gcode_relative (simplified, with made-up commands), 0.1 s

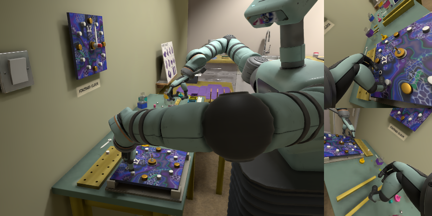R 418 -208 138, -8 25 -97, 96 29 0, 16, tips 13 19 90, 14 60 91, 5 36 62. L 556 149 40, 0 0 -100, -43 90 0, 12, tips 15 -22 93, 14 -56 92, 5 -36 61. Base. Camera 399 702 430, 9 -94 -34, -100 -10 -1

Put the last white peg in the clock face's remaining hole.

T2 G91 G1 X13.6 Y-14.8 Z-1.1 A-0.2 B0.2 C6.2 S10.0
